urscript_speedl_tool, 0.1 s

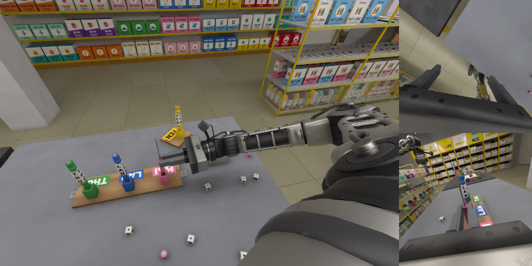R -106 386 328, -97 9 -22, -22 0 97, 11. L -506 298 -51, 0 100 0, 77 0 63, 110. Base. Camera 500, 0 65 76, 100 0 0

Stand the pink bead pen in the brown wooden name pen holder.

speedl(in_tool([-0.030, -0.005, 0.004, 0.02, -0.14, 0.12]), a=5) # right
rq_move(254) # right
speedl(in_tool([0.000, 0.000, 0.000, 0.00, 0.00, 0.00]), a=5) # left
rq_move(0) # left
set_base([0.000, 0.000, 0.00])
